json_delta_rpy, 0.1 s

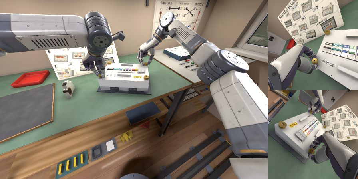R 660 -93 97, 0 0 -100, -7 100 0, 20, tips 15 27 124, 24 62 126, 6 64 125, -10 40 66, -21 39 59. L 534 154 97, 0 0 -100, -71 -70 0, 21, tips 15 -28 125, 24 -64 125, 6 -63 126, -10 -40 66, -21 -39 60. Base. Head -2 41. Camera 134 -3 338, 75 -3 -66, -4 -100 0

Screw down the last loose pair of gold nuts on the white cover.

{"right": {"position": {"x": 0.0, "y": -0.8, "z": 0.5}, "rotation": {"roll": -0.1, "pitch": 0.0, "yaw": -8.3}, "grip": 0.03, "thumb": {"thumb_x": 0.8, "thumb_y": 2.9, "thumb_z": -1.4}, "index": {"index_x": -0.1, "index_y": -1.2, "index_z": -0.5}, "middle": {"middle_x": -0.2, "middle_y": -1.1, "middle_z": -0.5}}, "left": {"rotation": {"roll": 0.0, "pitch": 0.0, "yaw": -8.4}, "grip": 0.04, "thumb": {"thumb_x": 0.0, "thumb_y": -3.9, "thumb_z": -2.3}, "index": {"index_x": 0.0, "index_y": 2.2, "index_z": -1.0}, "middle": {"middle_x": 0.0, "middle_y": 1.4, "middle_z": -1.3}, "little": {"little_x": 1.0, "little_y": 0.0, "little_z": -0.1}}}
